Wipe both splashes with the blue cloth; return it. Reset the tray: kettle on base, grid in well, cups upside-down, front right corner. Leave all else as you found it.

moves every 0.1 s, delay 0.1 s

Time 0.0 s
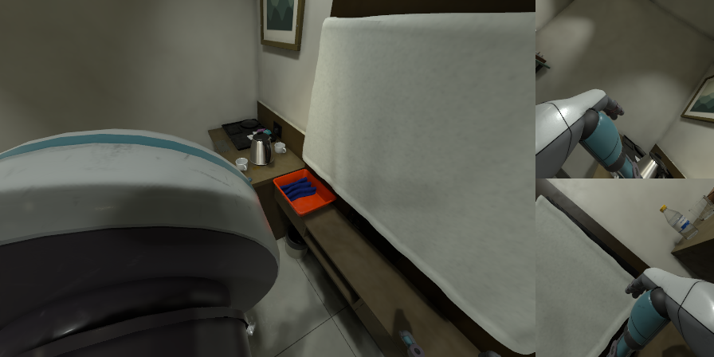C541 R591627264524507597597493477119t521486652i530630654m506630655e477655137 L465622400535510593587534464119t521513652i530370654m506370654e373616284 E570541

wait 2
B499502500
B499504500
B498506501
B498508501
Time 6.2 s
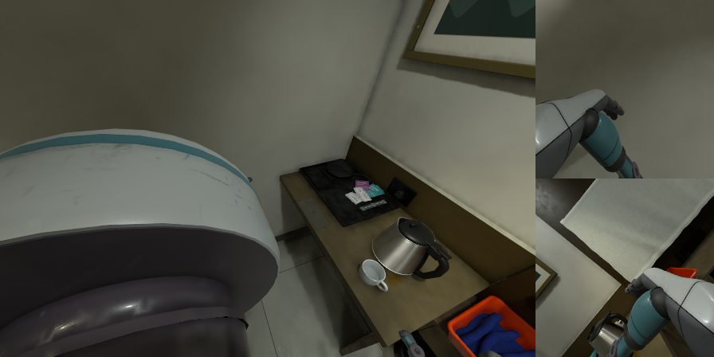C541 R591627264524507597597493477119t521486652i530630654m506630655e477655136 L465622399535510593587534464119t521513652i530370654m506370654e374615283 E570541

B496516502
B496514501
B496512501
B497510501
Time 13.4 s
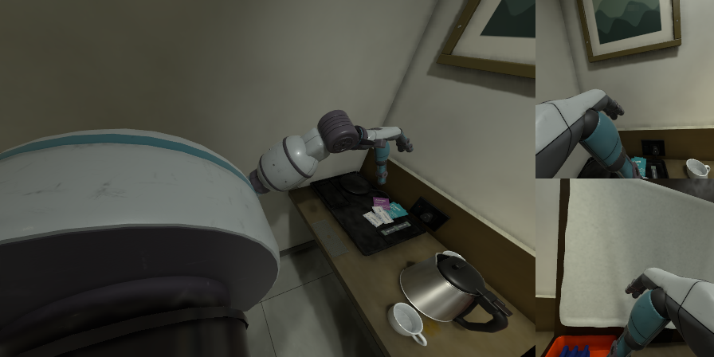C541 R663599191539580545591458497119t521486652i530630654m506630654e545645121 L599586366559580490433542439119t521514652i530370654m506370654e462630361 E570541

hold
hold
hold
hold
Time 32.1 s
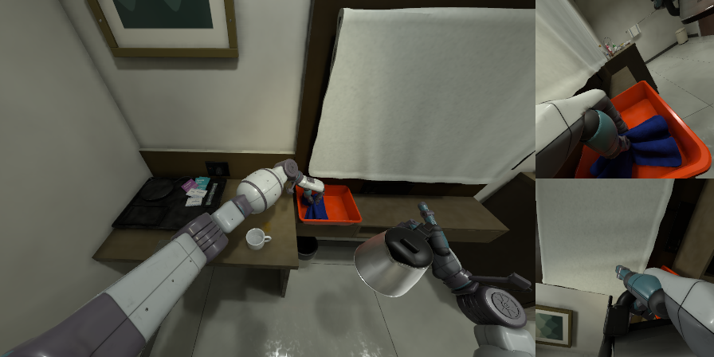C542 R595616329412467534529520594000t583618599i531546576m507556574e606645175 L559673401520598501402520496000t518452653i527435655m505437655e454618316 E502542

L486455494500499497500e469497503
L474457496500497495500
L459463497500496493500
L446469498501495491500
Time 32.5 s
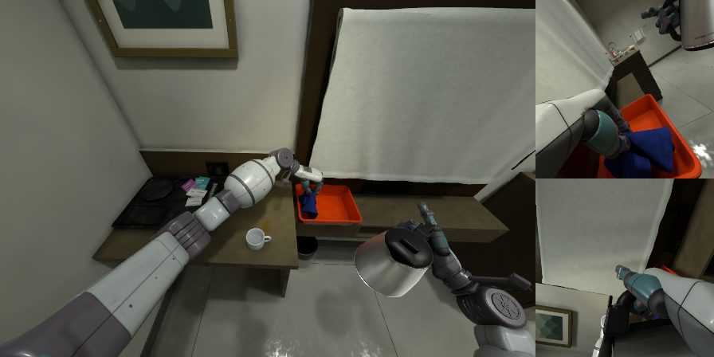C542 R595616329412467534529520594000t583618599i531546576m507556574e606644175 L551655399524597503403524493000t520452653i532436655m505437655e441617316 E502542

L437476499501494490500
L433482500501493489500
L433483501501493489500e447511472
L433484501501493489500
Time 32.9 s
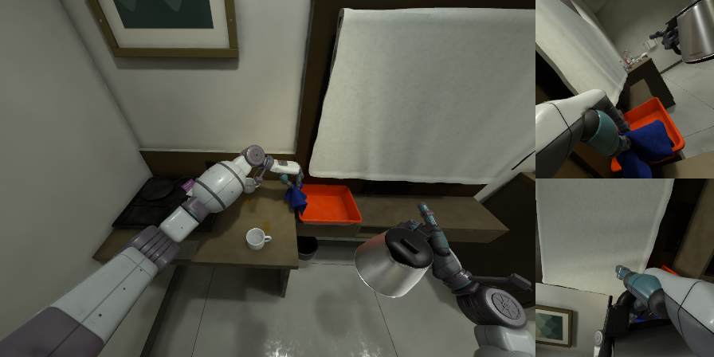C542 R595616329412467534529520594000t583618599i531546576m507556574e606645175 L528645399537593508408537486000t520451653i532436655m505437655e420623308 E502542

L432485501501494489500
L432491500501494490500
L436502500501494491500
R499498500 L443516500500495493500
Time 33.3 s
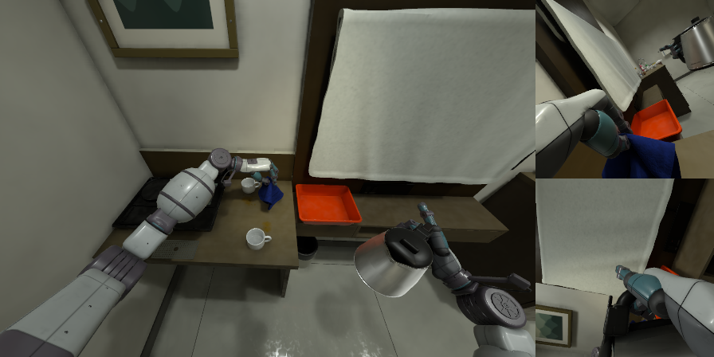C542 R595616329412467534529520594000t583618599i531546576m507556574e606645175 L502639399548586514416550479000t520451653i532436655m505437655e401627296 E502542

L453533499500497495500
L464543499
L473549498e498511484
L477550498500500500500e501509488
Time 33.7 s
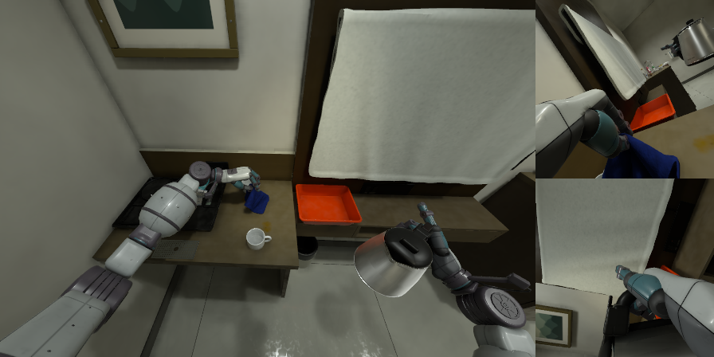C542 R595616329412468534529520594000t583618599i531546576m507556574e606645175 L484652399553583516420556476000t520451653i532436655m505437655e394632284 E502542

L479547498e503509490
L483540498e505508493
L487533499e505506496
L491526499
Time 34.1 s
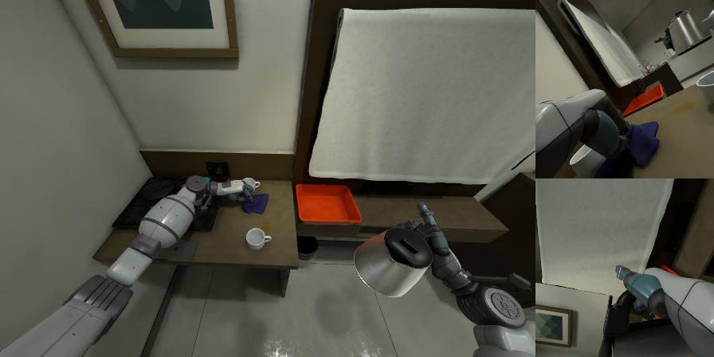C542 R595616329412467534529520594000t583618599i531546576m507556574e606645175 L477670399554583516421556476000t520451653i532436655m505437655e395635280 E502542

L492522499
L494521499
hold
Lt504479491
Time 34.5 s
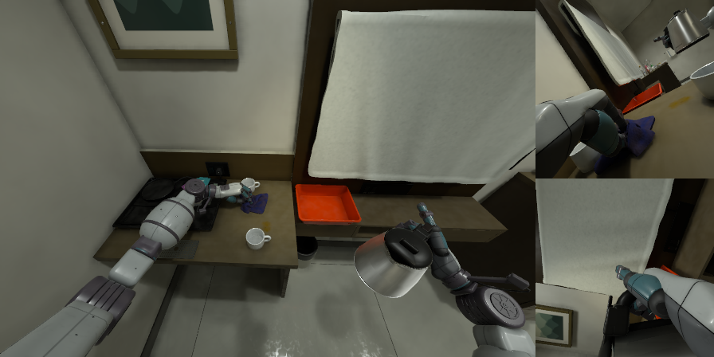C541 R595616330412467534529520594000t583618599i531546576m507556574e606645176 L474672400554582517421557477000t520445651i533432656m505433656e396636281 E502542

L498517499
L498516499
L498512500
L498508500
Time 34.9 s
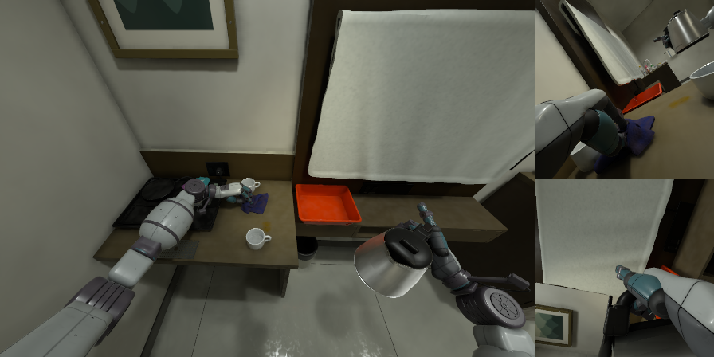C542 R595616330412467534529520594000t583618599i531546576m507556574e606645176 L474672400554582517421557476000t520444651i533431657m505433656e396636281 E502542

L498506500
L496505501
L486504510498499502500
L475503521498499503500
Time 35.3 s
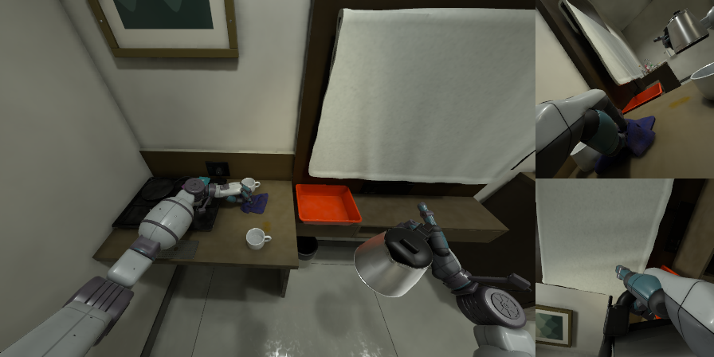C542 R595616329412467534529520594000t583618599i531546576m507556574e606645175 L474671399554583516421556476000t520445651i533432657m505433656e395636280 E502542

L468503531
L471503532499500502500
L491503522
L513502506
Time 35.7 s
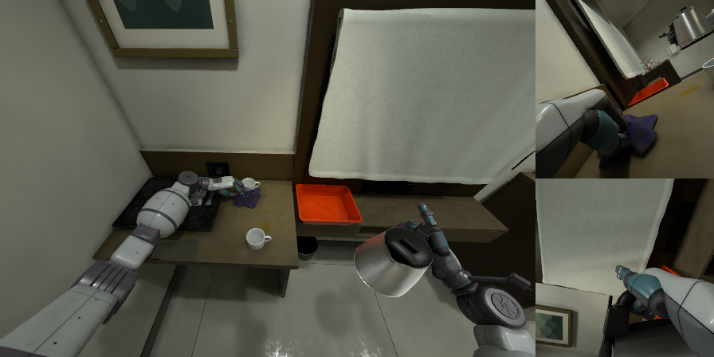C542 R595616329412467534529520594000t583618599i531546576m507556574e606645175 L463671410552584515420554475000t520445651i533432657m505433657e397631288 E502542

L530502487
L533502477
L529503485
L518503501
